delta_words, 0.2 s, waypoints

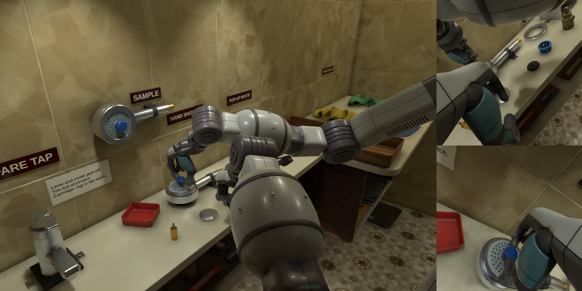R -129 479 824, -1 100 0, -64 -1 77, 12, tips 23 35 133, 26 79 135, 9 56 78. L 32 484 665, 0 100 -1, 48 -1 -88, 16, tips 24 -33 134, 25 -84 135, 9 -55 93. Camera 1348, -1 39 92, 100 2 0

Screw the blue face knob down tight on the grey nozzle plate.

R right 2 cw 14 close 12t500504498i501493498m500499501 L right 1 up 1 cw 1 open 1t500501500i500500500m500500499
